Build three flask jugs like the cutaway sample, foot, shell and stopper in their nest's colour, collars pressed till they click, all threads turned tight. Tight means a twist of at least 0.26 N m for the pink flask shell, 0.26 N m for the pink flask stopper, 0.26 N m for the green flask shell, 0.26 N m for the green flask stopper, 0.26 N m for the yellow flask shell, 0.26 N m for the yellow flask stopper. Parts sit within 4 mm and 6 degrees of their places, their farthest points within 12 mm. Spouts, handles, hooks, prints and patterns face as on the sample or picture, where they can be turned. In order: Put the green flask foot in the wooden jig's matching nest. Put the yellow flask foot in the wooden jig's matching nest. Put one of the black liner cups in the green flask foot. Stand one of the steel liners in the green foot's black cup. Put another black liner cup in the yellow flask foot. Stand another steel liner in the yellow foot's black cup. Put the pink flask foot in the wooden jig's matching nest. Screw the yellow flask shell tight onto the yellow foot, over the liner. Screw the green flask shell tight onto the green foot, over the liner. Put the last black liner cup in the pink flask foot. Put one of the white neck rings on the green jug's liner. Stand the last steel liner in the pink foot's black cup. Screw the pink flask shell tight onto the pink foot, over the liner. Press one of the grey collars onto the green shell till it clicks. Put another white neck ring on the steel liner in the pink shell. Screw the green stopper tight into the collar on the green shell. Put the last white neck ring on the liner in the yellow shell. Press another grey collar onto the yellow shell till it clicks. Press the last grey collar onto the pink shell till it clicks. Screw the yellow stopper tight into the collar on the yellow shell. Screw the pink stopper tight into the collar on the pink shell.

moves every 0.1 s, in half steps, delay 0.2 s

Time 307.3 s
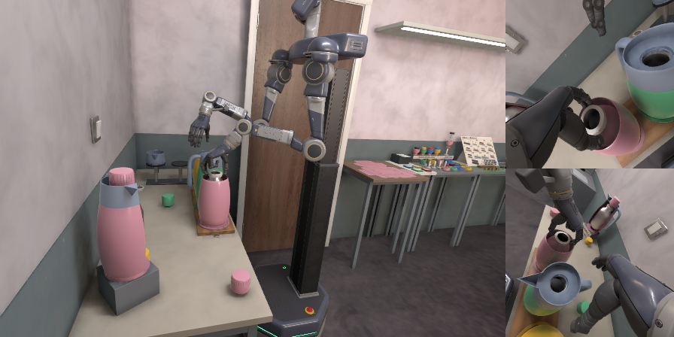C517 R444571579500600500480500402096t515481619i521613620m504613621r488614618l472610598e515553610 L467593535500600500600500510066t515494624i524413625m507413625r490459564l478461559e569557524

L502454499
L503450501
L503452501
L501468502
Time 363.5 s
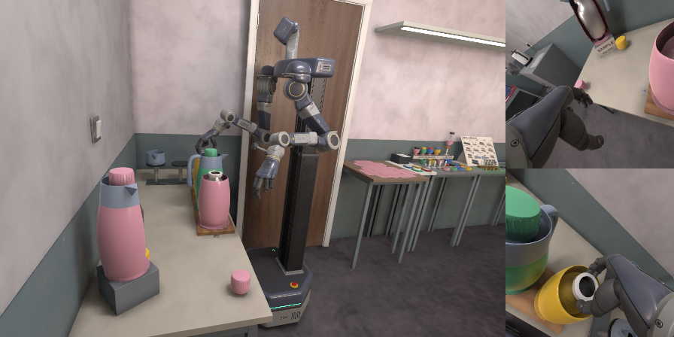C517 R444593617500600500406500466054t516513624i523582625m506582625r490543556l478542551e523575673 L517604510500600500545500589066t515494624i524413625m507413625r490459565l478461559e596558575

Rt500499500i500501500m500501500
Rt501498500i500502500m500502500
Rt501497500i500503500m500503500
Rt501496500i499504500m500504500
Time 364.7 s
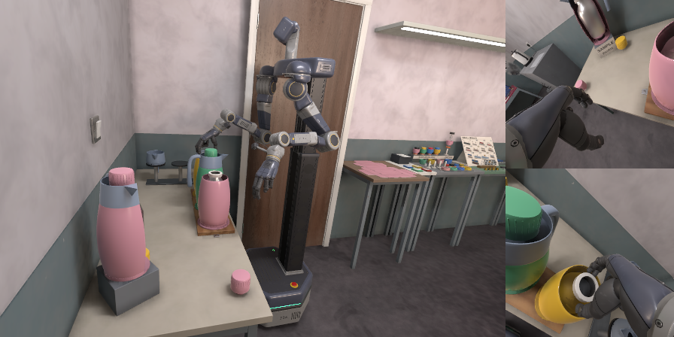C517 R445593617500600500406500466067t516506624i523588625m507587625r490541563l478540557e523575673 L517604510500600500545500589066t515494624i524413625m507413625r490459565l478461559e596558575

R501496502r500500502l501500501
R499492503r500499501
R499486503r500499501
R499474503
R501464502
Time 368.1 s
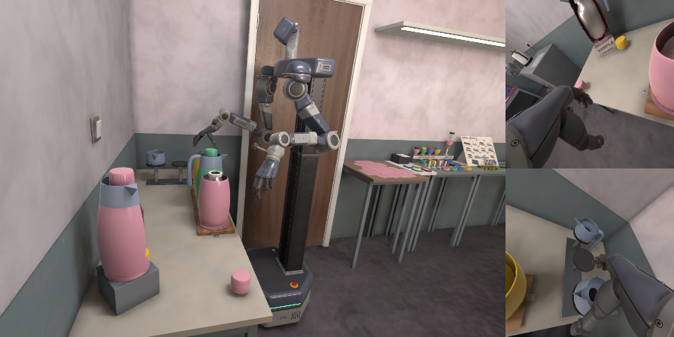C517 R433596663500600500403500522096t515479618i521613619m504614620r488616617l472613596e529574678 L517604510500600500545500589066t515494624i524413625m507413625r490459565l478461559e596558575

R489530554501520502500t501500500i501500500m500501500
R494526531501512502500t501500500
R500512512i500501499m500501500
R501502502
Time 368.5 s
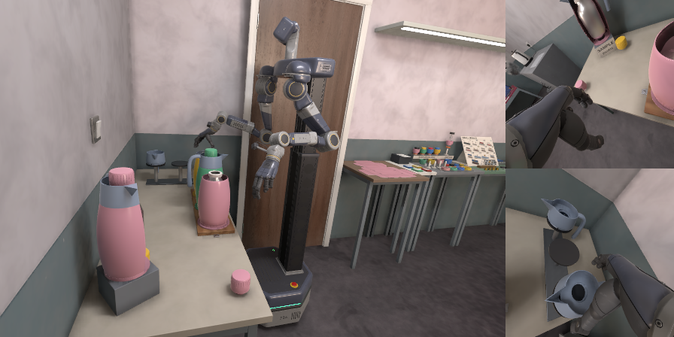C517 R430602678500600499409500541096t515480618i521613620m504614620r488616617l472613596e529574676 L517604510500600500545500589066t515494624i524413625m507413625r490459565l478461559e596558575

Rt499500500
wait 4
R503498501
hold
hold
hold
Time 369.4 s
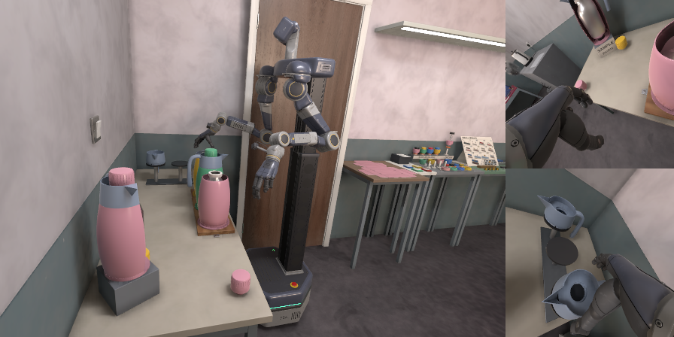C517 R430602679500600500409500541096t515479618i521614619m504615620r488616617l472613596e529574677 L517604510500600500545500589066t515494624i524413625m507413625r490459565l478461559e596558575

R503510501
R503522501502500499500
R503532501
R503534501
R503528501
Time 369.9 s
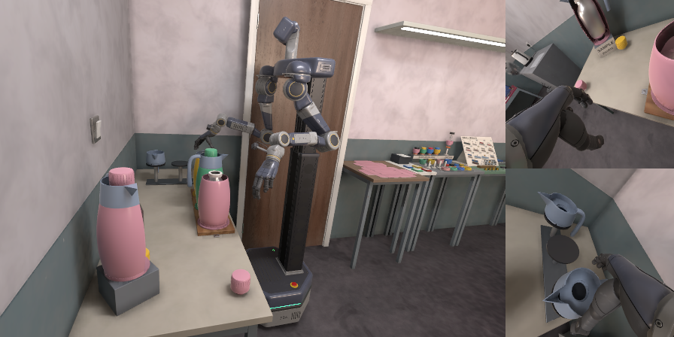C517 R430606679500600500409500541096t515479618i521614619m504615620r488616617l472613596e530574677 L517604510500600500545500589066t515494624i524413625m507413625r490459565l478461559e596558575

R503520501
hold
R500502500
hold
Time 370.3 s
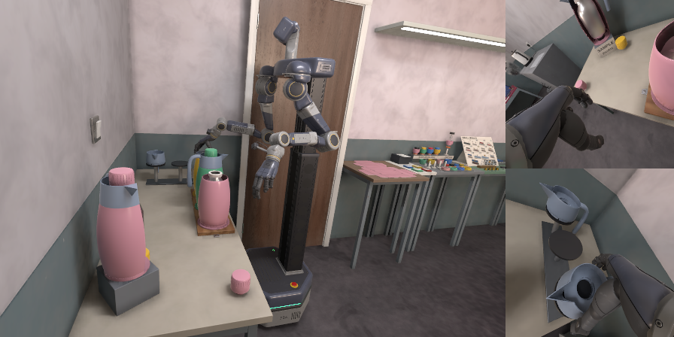C517 R430611679500600500409500541096t515479618i521614619m504615620r488616617l472613596e531574679 L517604510500600500545500589066t515494624i524413625m507413625r490459565l478461559e596558575

Rt500507504i500494504m500492505r500491505l500492505
Rt500511506i500491506m500488505r500487505l500490507
Rt500512505i500490505m500488504r500487504l500490506
Rt500502500i500499500m500501500r500496501l500497502
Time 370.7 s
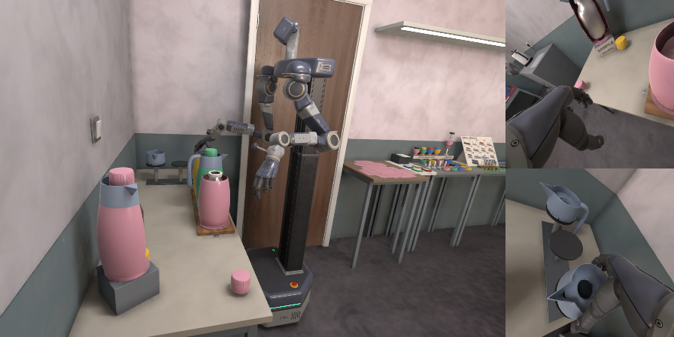C517 R430612679500600500409500541096t515482620i521611621m504611623r488611619l472608600e531574679 L517604510500600500545500589066t515494624i524413625m507413625r490459565l478461559e596558575

Rt500505500i500498500m500503499
Rt501515503i499494502m500499500
Rt501523503i499488503m500494501
hold
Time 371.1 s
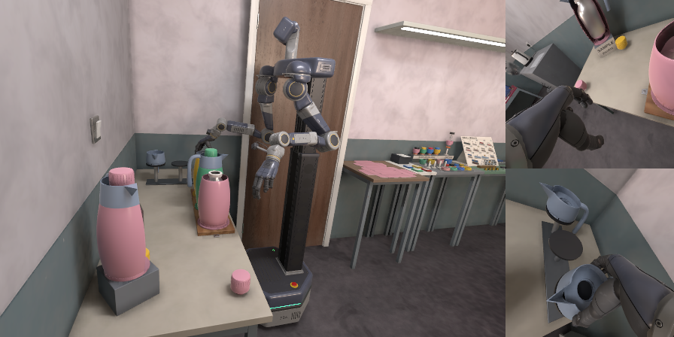C517 R430612679500600500409500541096t515490623i521607623m504607624r488604622l472603603e531574679 L517604510500600500545500589066t515494624i524413625m507413625r490459565l478461559e596558575

Rt500522503i500485504m500493501r500498500l500498501
Rt500525504i500481505m500487501r500496500l500497502
Rt500527504i499480505r500493500l500494503
Rt500529504i499481505r500497501
hold
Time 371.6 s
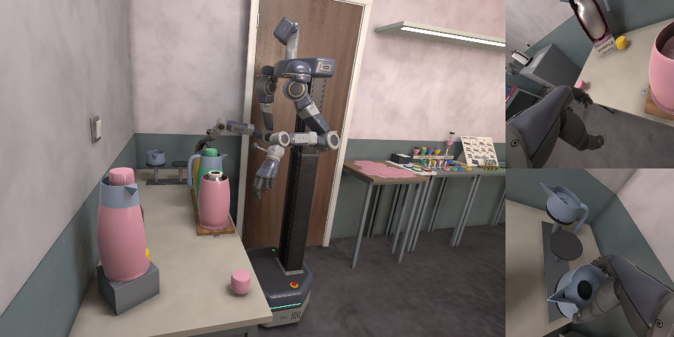C517 R430611679500600500409500541096t515491624i522605624m504604625r487602621l472601604e531574679 L517604510500600500545500589066t515494624i524413625m507413625r490459565l478461559e596558575

R503496501t500530504i499482504m501491501r501498500
R501484502r501499500
R501464502500498500500
R501442502500494500500
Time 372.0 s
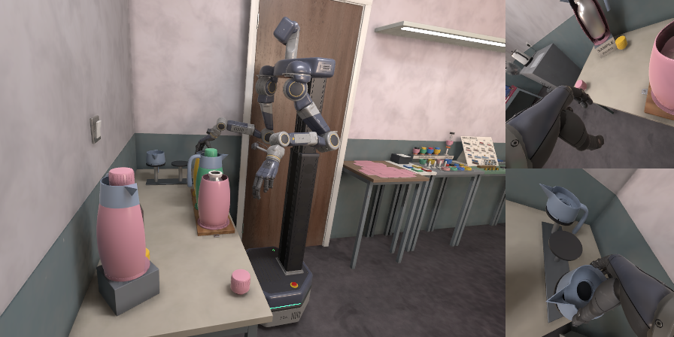C517 R430610679500600500409500541096t514489623i522606624m504602626r487600622l472597606e531574679 L517604510500600500545500589066t515494624i524413625m507413625r490459565l478461559e596558575

R503428501500486500500t502532505m501494500
R502424499500476500500
R500424500500468500500
R500424500500464500500
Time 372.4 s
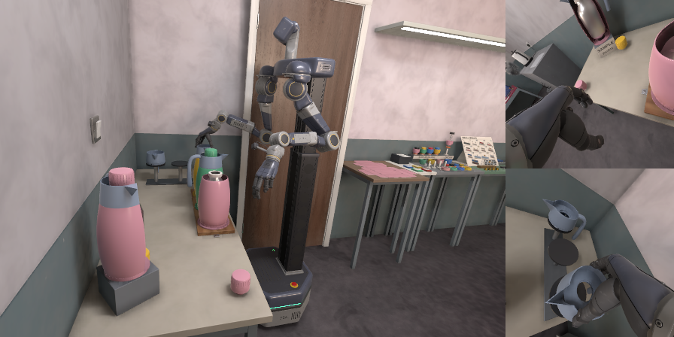C517 R430598679500600500406500534096t514488623i522605624m504602626r488601622l472597606e529574676 L517604510500600500545500589066t515494624i524413625m507413625r490459565l478461559e596558575

R502430495500464500500e452498456
R505438488500462500500
R510448476501462497500
R510458469502464499500
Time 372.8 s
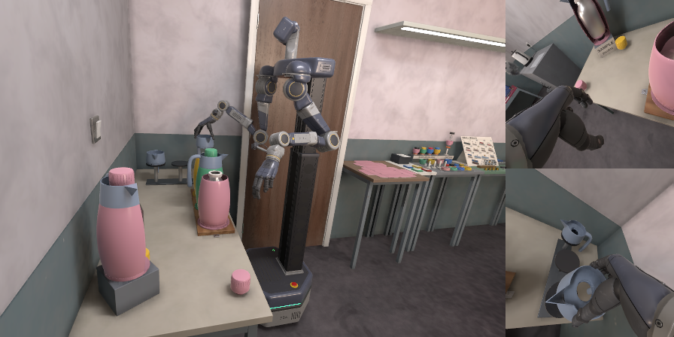C517 R430582678500600500400500508096t514488623i522605624m504602626r488601622l472597606e520574669 L517604510500600500545500589066t515494624i524413625m507413625r490459565l478461559e596558575

R512470456500462500500t502532505i498484504r500499500
R516480447500462500500
R519490439500464500500
R521496431500464500500
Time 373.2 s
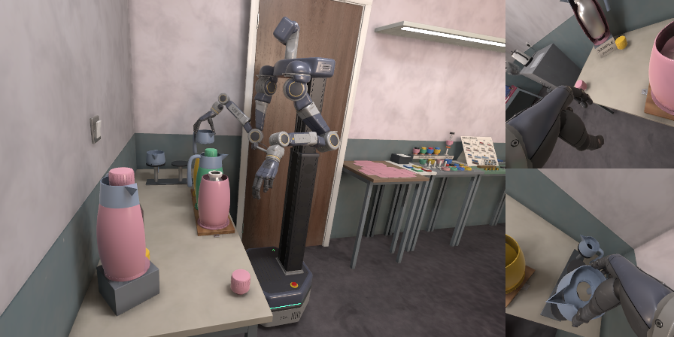C517 R432574670501600501402501479096t515488623i522605625m504602626r488601622l472597606e512573663 L517604510500600500545500589066t515494624i524413625m507413625r490459565l478461559e596558575

R522498428500464500500
R520498429498464501500
R520498429497462499500
R520498429499462498500
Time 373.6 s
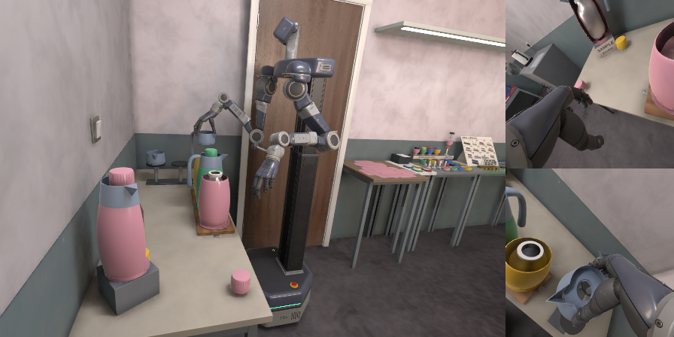C517 R436573654500600501412501452096t515489623i522605625m504603626r488601622l472597606e513573663 L517604510500600500545500589066t515494624i524413625m507413625r490459565l478461559e596558575

R520498429500464500500
R522500428500464500500
R522500428500464500500
R520498429498464501500
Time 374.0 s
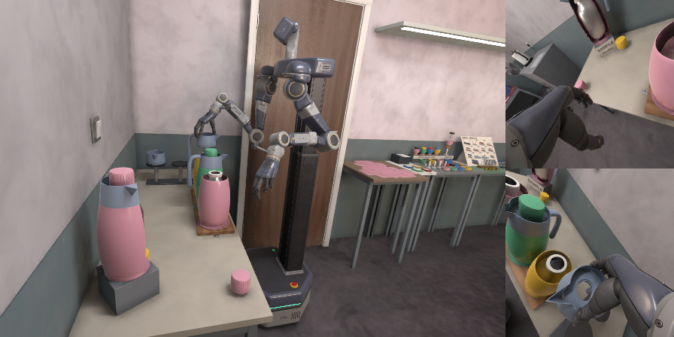C517 R440573638501600501429501429096t515489623i522605625m504603626r488601622l472597606e512573662 L517604510500600500545500589066t515494624i524413625m507413625r490459565l478461559e596558575

R521498431498464501500e489494476
R520500434500464500500
R515512450500472500500
R509526475498486501500
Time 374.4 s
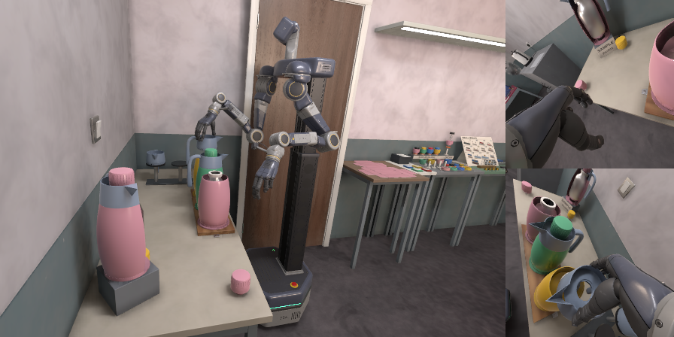C517 R444573622500600501452501412096t515489623i522605625m504603626r488601622l472597606e510572658 L517604510500600500545500589066t515494624i524413625m507413625r490459565l478461559e596558575

R505528493
R504514503
R502502503
hold
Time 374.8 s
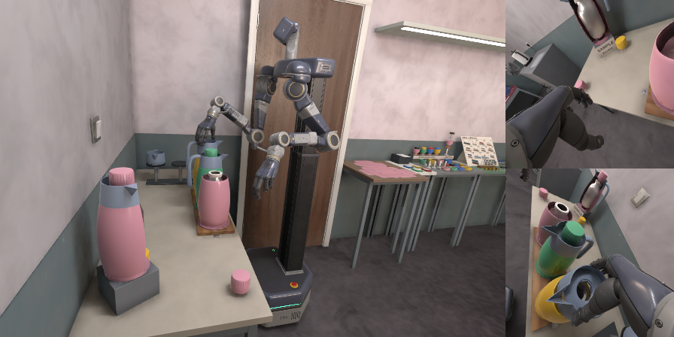C517 R446578616500600501461501408096t515489623i522605625m504603626r488601622l472597606e511572658 L517604510500600500545500589066t515494624i524413625m507413625r490459565l478461559e596558575

hold
R501506502499500498500
R501514502500500496500
R498522501500500496500i497485504m501493500r500498501
R498526501500500496500
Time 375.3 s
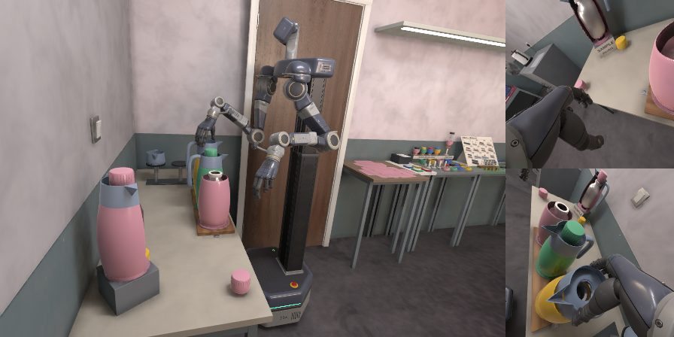C517 R446579616501600501461501408096t515489623i522605625m504603626r488601622l472597606e511572659 L517604510500600500545500589066t515494624i524413625m507413625r490459565l478461559e596558575

R501526502
R503520501
R503514501i499484504m501491500r501499500
R503510501
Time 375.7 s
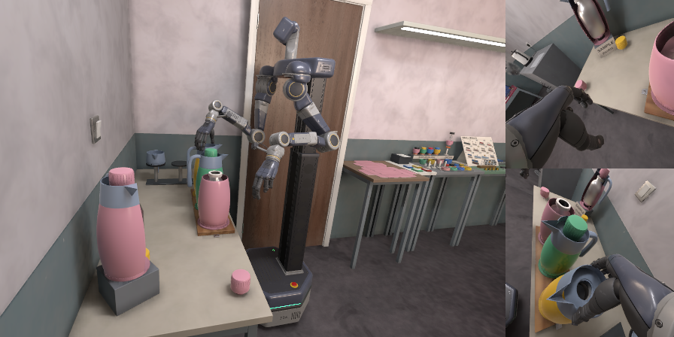C517 R445585616504600501461503408096t515490624i521606624m504603625r487601622l472597606e512573660 L517604510500600500545500589066t515494624i524413625m507413625r490459565l478461559e596558575

hold
R501508502t499531504r501498501
hold
hold
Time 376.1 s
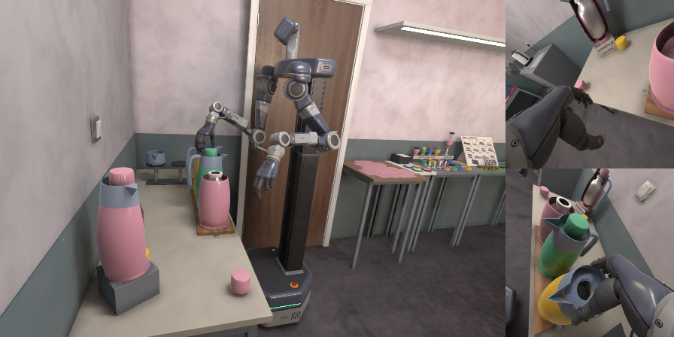C517 R445586616503600500461501408096t516490624i521605624m504604625r487602622l472597606e513573661 L517604510500600500545500589066t515494624i524413625m507413625r490459565l478461559e596558575

R501510502
R501514502
R502520503
R502528503
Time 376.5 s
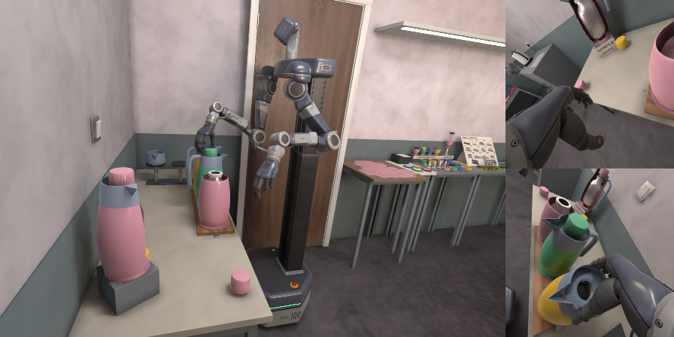C517 R445586616503600500461501408096t516490624i521606624m504604625r488602622l472597606e513573661 L517604510500600500545500589066t515494624i524413625m507413625r490459565l478461559e596558575

R501534502t500531504i499482504m500490501r500499500
R501540502
R499540503
R499536503
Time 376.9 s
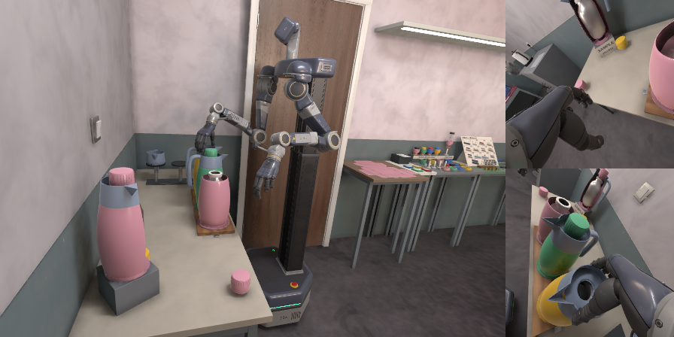C517 R445587616502600499460499408096t515489623i521605624m503603625r488602622l472597606e514573662 L518604511500600500545500589066t515494624i524413625m507413625r490459565l478461559e596558575

R499526503
R499516503
R499506503
R499496503
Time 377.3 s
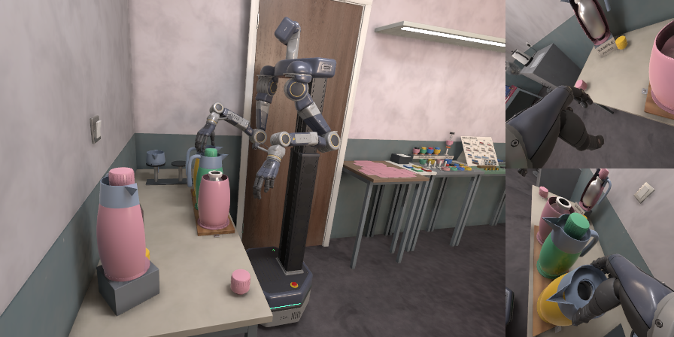C517 R445587616502600499460500408096t515489624i521604625m503603625r487602622l472597606e514573662 L518604511500600500545500589066t515494624i524413625m507413625r490459565l478461559e596558575

R501494502
R502492503
R502492503
R502492503502500499500t500529504i499482504m501488501r500497500
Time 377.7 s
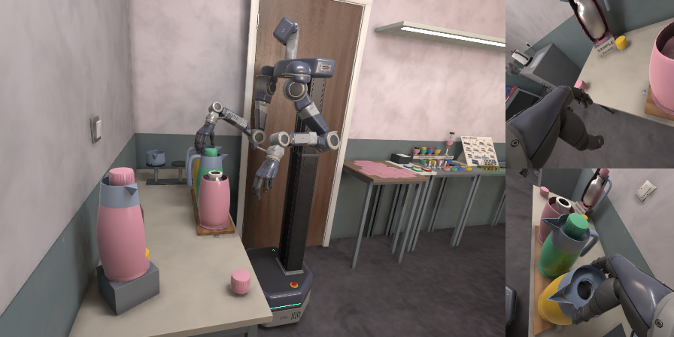C517 R445586616504600500461502408096t515491624i521605624m503604625r487603622l472597606e513573661 L517604510500600500545500589066t515494624i524413625m507413625r490459565l478461559e596558575

hold
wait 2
R503498501r501496501
R503500501
hold
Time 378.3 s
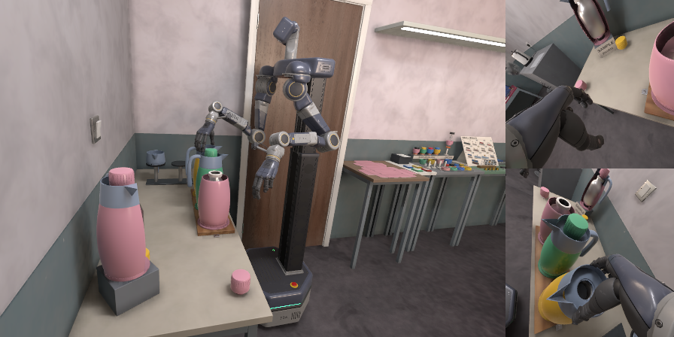C517 R445585616504600500461502408096t515491624i522605624m503604625r487602622l472597606e513573661 L517604510500600500545500589066t515494624i524413625m507413625r490459565l478461559e596558575

R502502503t499521504i499486504m501491501r501497500
Rt500507502i500495502m500497501r500499500
R502500503t500499500i500500499m500501500r500501500l500501500
Rt500499500i500501499m500502500r500503500
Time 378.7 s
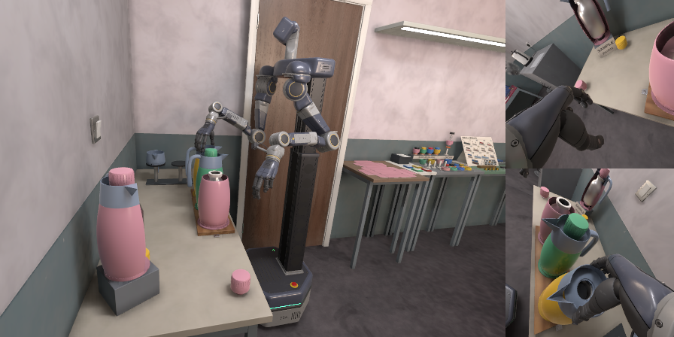C517 R445586616504600500461502408096t516490624i522606624m503604625r487602622l472597606e513573661 L517604510500600500545500589066t515494624i524413625m507413625r490459565l478461559e596558575

Rt500499500i500503498m500504499r500504500l500503499
Rt500499499i500507496m500505498r500505499l500504498
Rt499493496i499509494m500507497r500508496l500508495
Rt499492495i499512492m501505497l501508495
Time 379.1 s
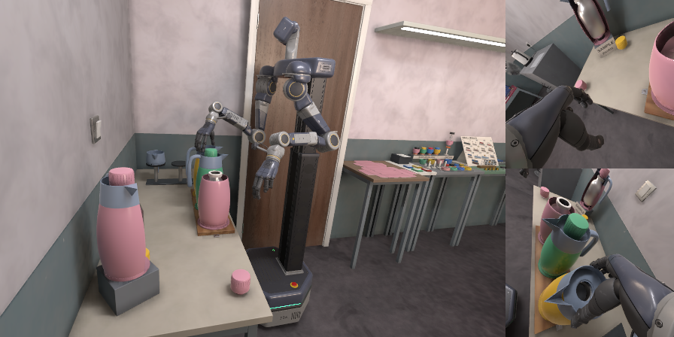C517 R445586616504600500461502408096t516486622i522607624m503606625r487605622l472598606e513573661 L517604510500600500545500589066t515494624i524413625m507413625r490459565l478461559e596558575

Rt499495497i499506495l500510493
Rt500499500i500499501l499509494
Rt500501501i500495503
Rt500501500l499503498
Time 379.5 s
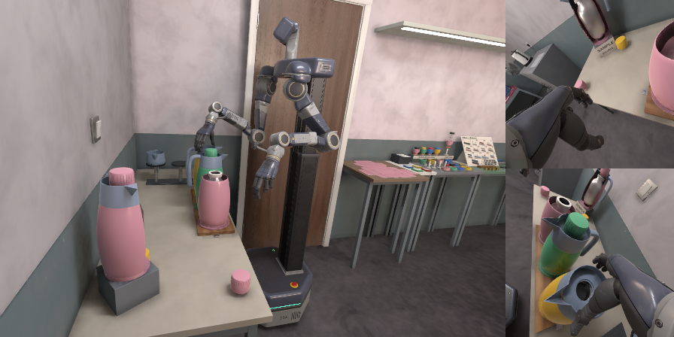C517 R445586616504600501461503408096t515478618i521617617m504613622r487613618l473605601e513573660 L517604510500600500545500589066t515494624i524413625m507413625r490459565l478461559e596558575

Rt500502500i500498501
Rl500499501
Rt500501500
hold
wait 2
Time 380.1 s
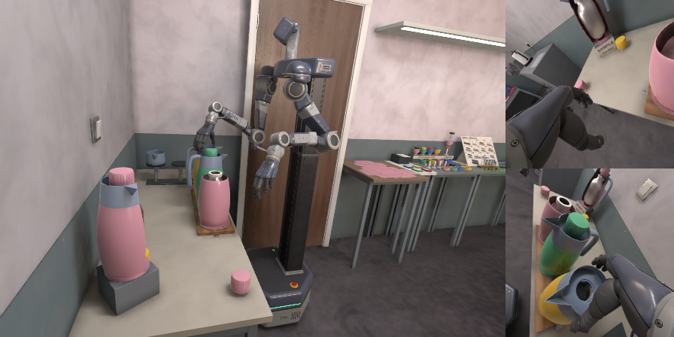C517 R445586616504600501461503408096t515482619i521612620m504613621r487613618l471611598e513573660 L517604510500600500545500589066t515494624i524413625m507413625r490459565l478461559e596558575

R503496501
R503484501
R501470502t500498499i500502499m500502499r501502499l500502498
R500456504
R494446506500502500500r500502499
R472456516500512500500
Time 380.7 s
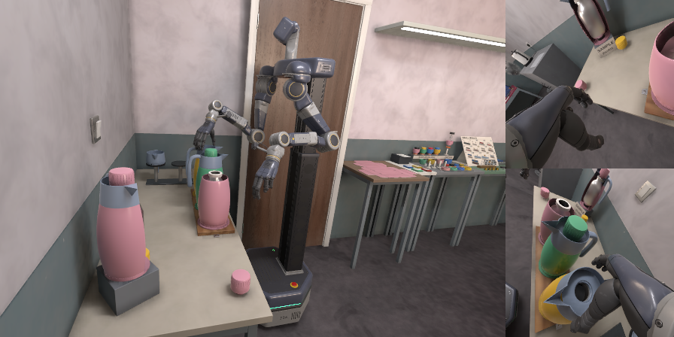C517 R445583616504600501461503408096t515481619i521613620m504614621r487613618l472611598e511572659 L517604510500600500545500589066t515494624i524413625m507413625r490459565l478461559e596558575

R447472528500522500500e467484470
R428488538500530500500e467484475
R419496543499534503500e465484483
R414500546499536503500
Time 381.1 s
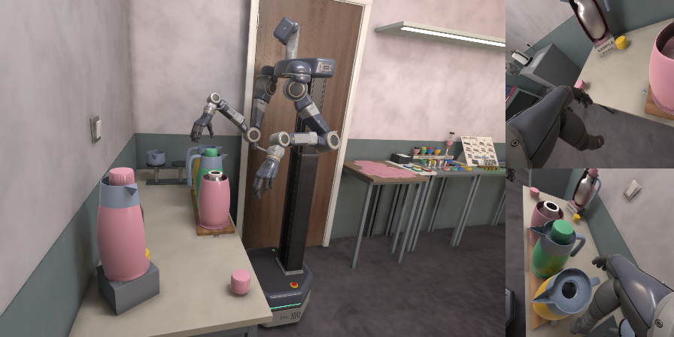C517 R439574619504600500453503412096t515480618i521614619m504615620r487615617l472610599e504569653 L517604510500600500545500589066t515494624i524413625m507413625r490459565l478461559e596558575

R414500546501538502500
R414502546501538502500
R414502544502536503500
R414506544502536503500
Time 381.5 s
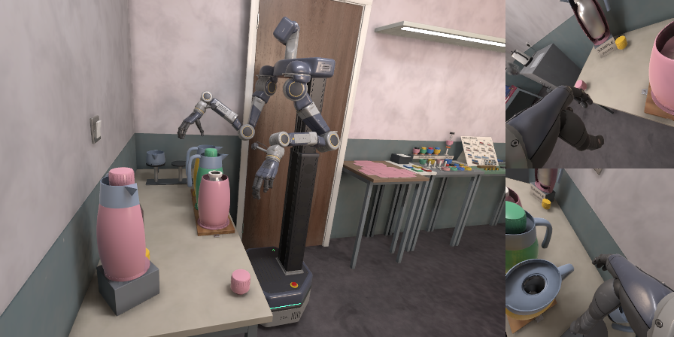C517 R420573629504600499431502428096t515480618i521614619m504615620r487615617l472610599e496566650 L517604510500600500545500589066t515494624i524413625m507413625r490459565l478461559e596558575

R414508544501536502500
R414512544499538503500
R414514544500538504500
R416518543502536503500
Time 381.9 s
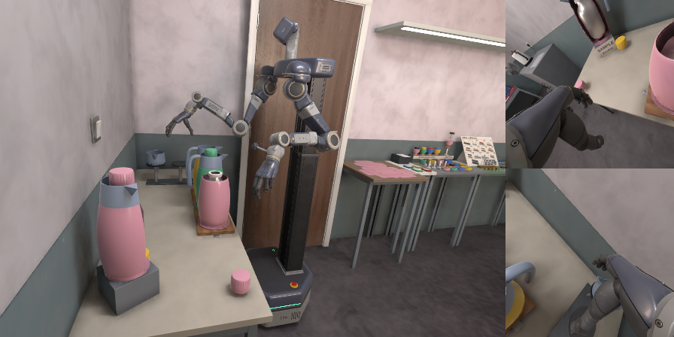C517 R400575638503600499413502450096t515480618i521614619m504615620r487615617l472610599e486560648 L517604510500600500545500589066t515494624i524413625m507413625r490459565l478461559e596558575

R416520543502536503500
R416522543502536503500
R416522543502536503500
R420522541502536503500
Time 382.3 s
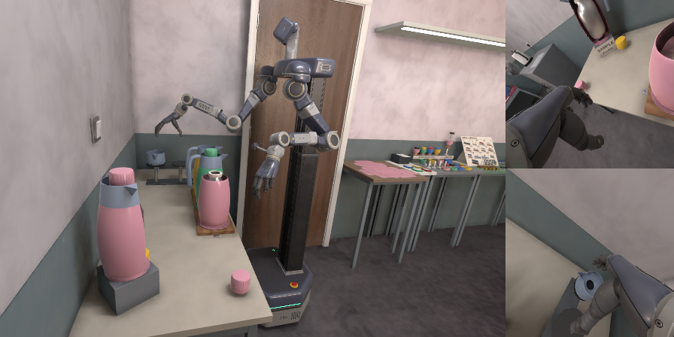C517 R381579648502600499403502476096t515480618i521614619m504615620r487615617l472610599e476554649 L517604510500600500545500589066t515494624i524413625m507413625r490459565l478461559e596558575

R427520537501534502500
R446514526501524502500
R466508517502514503500
R486504508501508502500
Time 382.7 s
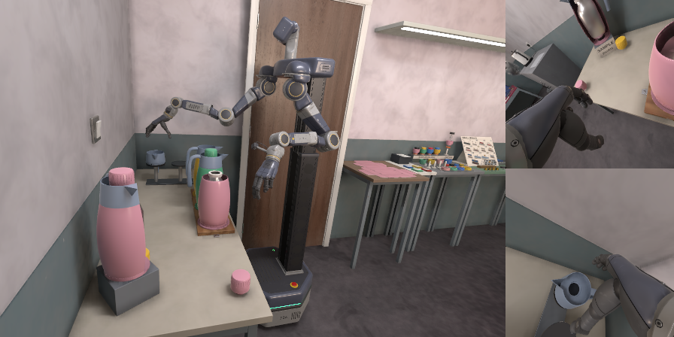C517 R363584657501600499400502503096t515480618i521614619m504615620r487615617l472610599e465544653 L517604510500600500545500589066t515494624i524413625m507413625r490459565l478461559e597558575

hold
R502498499
hold
hold
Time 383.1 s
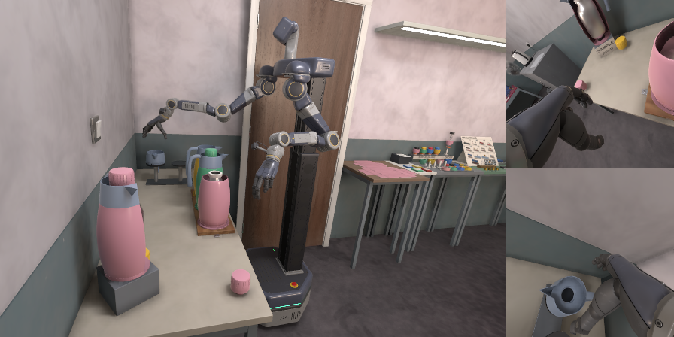C517 R358585659501600500401501510096t515480618i521614619m504615620r487615617l472610599e461540655 L517604510500600500545500589066t515494624i524413625m507413625r490459565l478461559e597558575

hold
R503504501 L501504502
R503516501e502514495 L503516501e497518499
R503532501e500532496 L503532501e497536499
R503544501e499542498 L503544501e497544499
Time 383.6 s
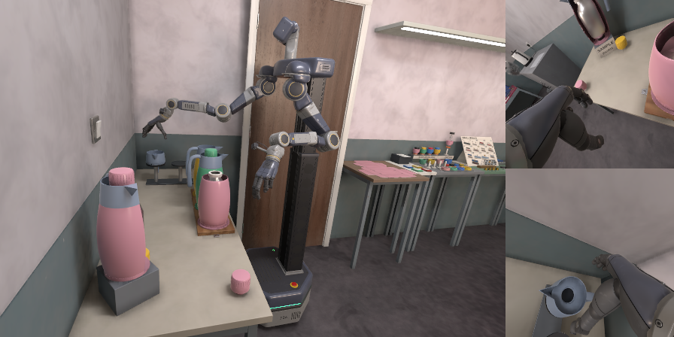C517 R358585659501600500400501510096t515480618i521614619m504615620r487615617l472610599e461541655 L517605510500600500545500589066t515494624i524413625m507413625r490459565l478461559e597558575

R501548502e501542502 L501550502e498544501
R501546502e501542502 L503548501e498544501
R501542502e500542500 L503542501e497544499
R503534501e499542498 L503534501e498544497
